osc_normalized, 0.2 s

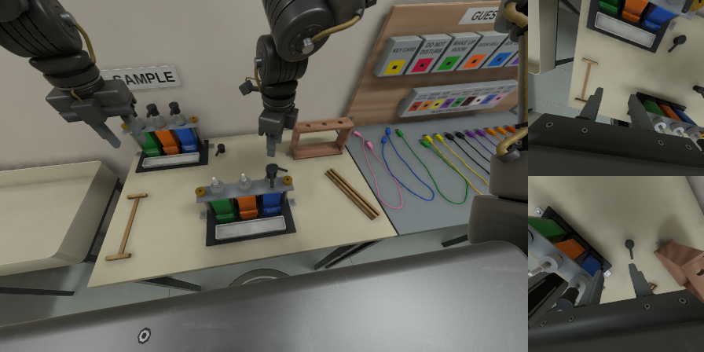R 460 -90 977, 0 0 -100, 87 -49 0, 45. L 469 253 1036, 0 1 -100, 10 -100 -1, 45. Base. Camera 123 -11 1315, 58 -9 -81, -15 -99 0

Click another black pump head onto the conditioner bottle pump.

[0.120, -0.043, -0.248, -0.001, 0.004, -0.001, 0.19, 0.000, 0.000, 0.000, 0.000, 0.000, 0.000, 0.18, 0.000, 0.000, 0.000]
